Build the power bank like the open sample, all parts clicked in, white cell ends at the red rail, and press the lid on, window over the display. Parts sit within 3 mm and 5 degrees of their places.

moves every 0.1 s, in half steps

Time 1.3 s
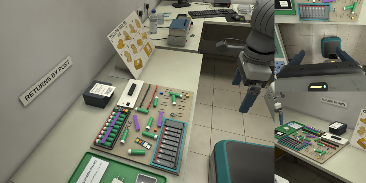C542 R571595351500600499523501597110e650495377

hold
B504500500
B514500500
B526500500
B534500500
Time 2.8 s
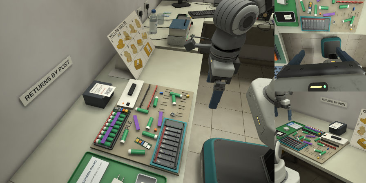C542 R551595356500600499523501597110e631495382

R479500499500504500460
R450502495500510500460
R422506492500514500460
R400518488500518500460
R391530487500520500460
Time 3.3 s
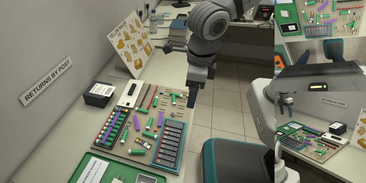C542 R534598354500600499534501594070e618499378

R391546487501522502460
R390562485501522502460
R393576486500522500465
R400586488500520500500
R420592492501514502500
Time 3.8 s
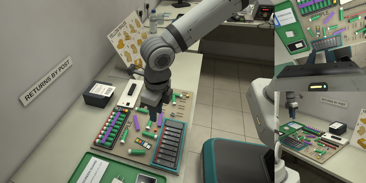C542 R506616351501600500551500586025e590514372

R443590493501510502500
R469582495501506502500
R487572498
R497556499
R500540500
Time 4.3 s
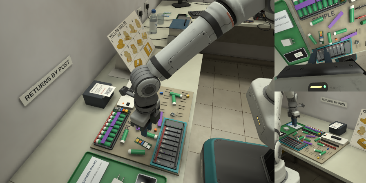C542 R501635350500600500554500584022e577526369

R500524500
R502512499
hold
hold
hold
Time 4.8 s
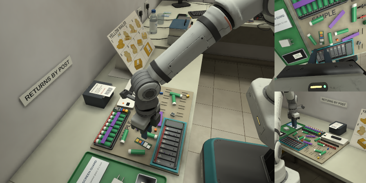C542 R501637350500600500554500584022e576527369

R500500500500494500496
R500500500500482500500
R502500499500456500500
R502500499500430500500
R504498499500412500500
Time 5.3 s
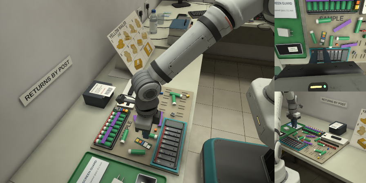C542 R501637350500600500528500596018e576527369

R504500499499404498500
R504500499499400498500
R501500497499400498500
R503502497500404500500
R503510497500410500500
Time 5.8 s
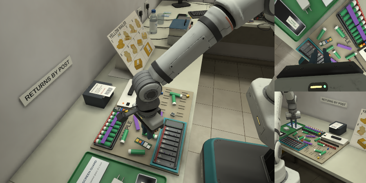C542 R502638350500600500437500578018e577526368

R502520499500428500500
R502532499500450500500
R502540499500472500500
R500544500500488500500
R500540500500496500500
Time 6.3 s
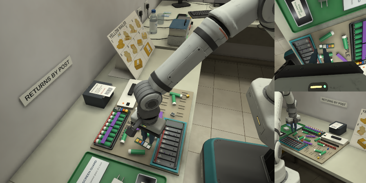C542 R502646349500600500416500554018e574530367

R500534500
R500522500
R500512500
hold
hold
hold
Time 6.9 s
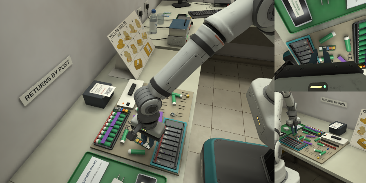C542 R502651349500600500415500553018e572533367

R501512502
R501524502500502500500
R501534502
R500536500
R500528500
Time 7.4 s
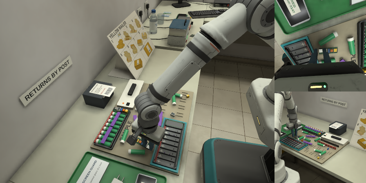C542 R502658350500600500416500554018e569536366

R500518500
hold
R500502500500500500488
hold
hold
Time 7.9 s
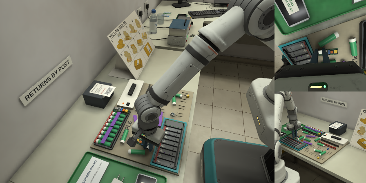C542 R502660350500600500416500554013e568537366

hold
R500498500
R500492500
R500482500
R503468503500508500500
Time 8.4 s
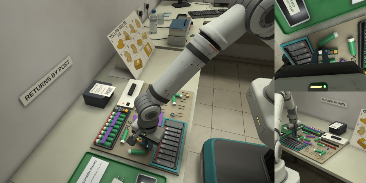C542 R502657350500600500416500555012e569536366

R506460506500518500500
R514462517500542500500
R519468526500568500500
R524480534500584500500
R527492538500592500500
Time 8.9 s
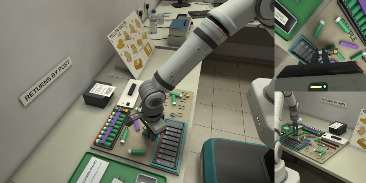C542 R506650356500600500455500589012e574529370

R529500537500596500500
R529500537500596500500
R529500537500596500500
R529500537502596499500
R528500535502596499500
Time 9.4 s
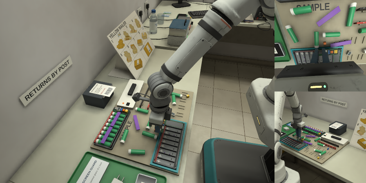C542 R513650364500600500531500595012e577524375

R529498537500598500500
R527500538501598502500
R527500538501596502500
R529500537500596500500
R529498537500596500500
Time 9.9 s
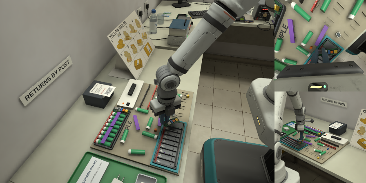C542 R520650374500600500593500537012e581520380

R526498536500592500500
R525500532502586499500
R519502526502568499500
R514506518500548500500
R507514510500528500500
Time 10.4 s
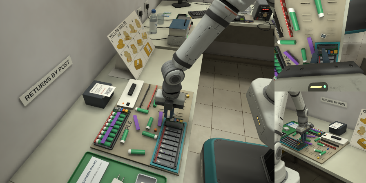C542 R526651382500600500595500469012e583518384

R504518505
R500522500
R500520500500500500500
R500514500
R500508500
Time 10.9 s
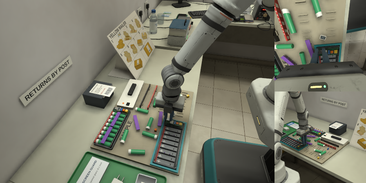C542 R527655382500600500594500466012e580520384

hold
hold
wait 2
R501500497498500501500
R501504497
hold
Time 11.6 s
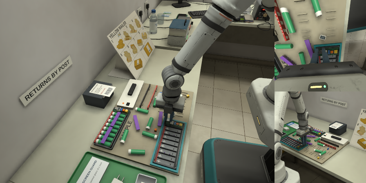C542 R527656382500600499594500466012e580521384

R500504500
R500502500500500500510
R500502500500500500507
R500500500
hold
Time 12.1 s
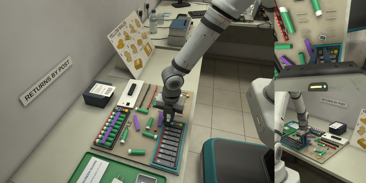C542 R527657382500600499594500466019e579521384

R500498500
R500492500
R504488499
R515488489
R529494478500500500493
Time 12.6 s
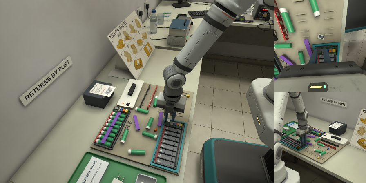C542 R528655380500600499594500466019e581519383

R530502476
R524506482
R513508489
R505510496
R502512499
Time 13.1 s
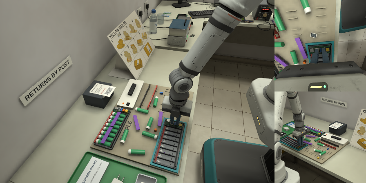C542 R533657377500600499594500466012e582519381

R500512500
R500512500
R500518500
R500522500
R500526500
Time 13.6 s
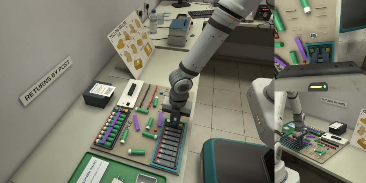C542 R533657377500600499594500466012e581519381

hold
hold
hold
R500506500
R500490500
R500480500
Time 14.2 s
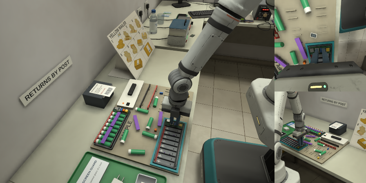C542 R533656377501600499594499466012e582519381

R503474503501494502500
R510474518500476500500
R517474534500454500500
R528480554500428500500
R537488568500408500508
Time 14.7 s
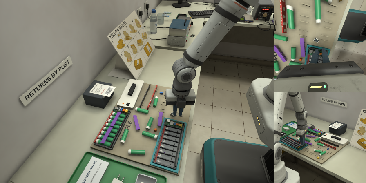C542 R536650383500600500600500497012e588514385

R539496576500398500500
R541498575498394501500
R541500575500394500500
R542500577500394500500
R542500577500394500500
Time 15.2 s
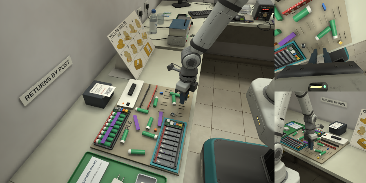C542 R547650403500600499562501578020e593510396

R541500575500394500500
R537502568500402500500
R532500561500414500500
R525500545502436499500
R516500529502458499500
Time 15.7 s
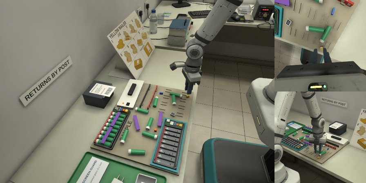C542 R556650420500600499484501599020e598509405

R507500515502478499500
R502500508500490500500
hold
hold
hold
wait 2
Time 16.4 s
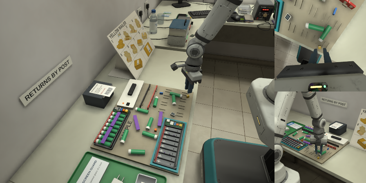C542 R557650421500600499477501597020e598509406

R503512497
R505524496500498500500
R503534497
R500536500500498500500
R500528500
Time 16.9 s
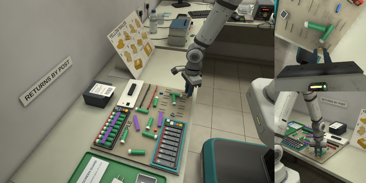C542 R558655421500600499476501597020e593512407

R500518500
hold
R500502500500500500480
hold
hold
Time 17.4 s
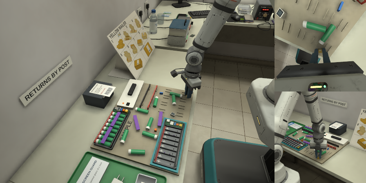C542 R557658421500600499476501597012e591514408

hold
hold
R500492500
R500482500
R498468494500508500500
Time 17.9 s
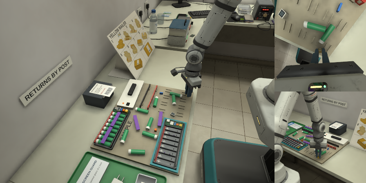C542 R557656421500600499476501597011e593513408

R496460487500518500500
R490462468500542500500
R482470451500564500500
R476482438502582499500
R474492433500590500500
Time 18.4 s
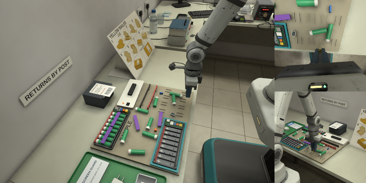C542 R553648410500600500527500596011e597508400

R471498429500594500500
R473500429500594500500
R474500431500594500500
R474500431500594500500
R474500431500596500500
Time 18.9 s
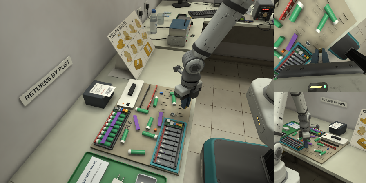C542 R547648393500600500586500551011e594510390

R474500431500594500500
R474500433500590500500
R476500438500584500500
R480502452501568502500
R487506466499548503500
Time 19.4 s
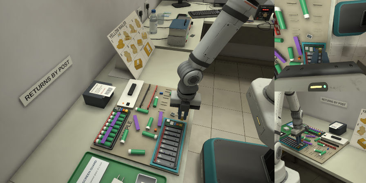C542 R540649376500600500597500475011e591512382

R494514481498526501500
R498518492500512500500
R497522499500504500500
R500520500
R500516500
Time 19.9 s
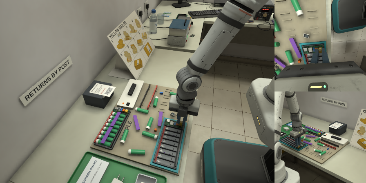C542 R539654375500600499594499466011e587515380

R500508500
hold
R500500500
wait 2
R500502500
R500506500
R500508500
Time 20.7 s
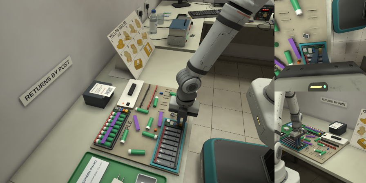C542 R539655375500600499594500466011e586516380

R500508500
R500510500
R500514500
hold
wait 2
R500508500
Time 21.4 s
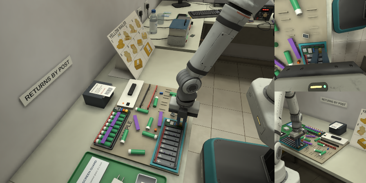C542 R539655375500600499594500466011e585516380

R500502500500500500510
R500500500500500500505
hold
hold
hold
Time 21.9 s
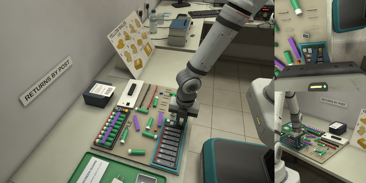C542 R539655375500600499594500466016e586516380

hold
R500498500
R500492500
R500486500
R491480499
R476478497500498500500
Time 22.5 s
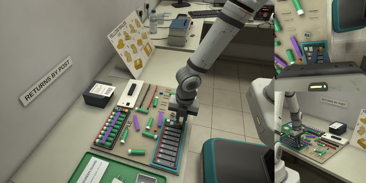C542 R538652374500600499594500466016e587515380

R446482494500496500500
R419490490500494500503
R404498489500494500500
R406500488500494500500
R426498492
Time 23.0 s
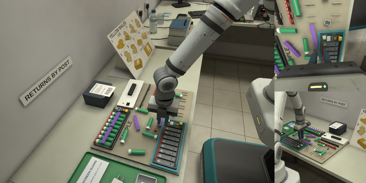C542 R517650372501600499596499471019e579521379

R450498495501498502500
R476500497501498502500
R491500497
R497500499
hold
hold
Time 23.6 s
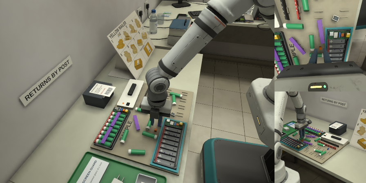C542 R512650371500600500596500472019e576525379

R500500500500492500497
R500500500500480500500
R499500498500454500500
R497500499500426500500
R497498499500408500500
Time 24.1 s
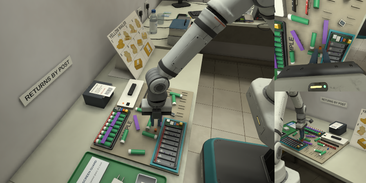C542 R511651371500600500600500503016e576525378

R497498499500398500500
R497500497500394500500
R495502497499396498500
R495508497499402498500
R497514499500414500500
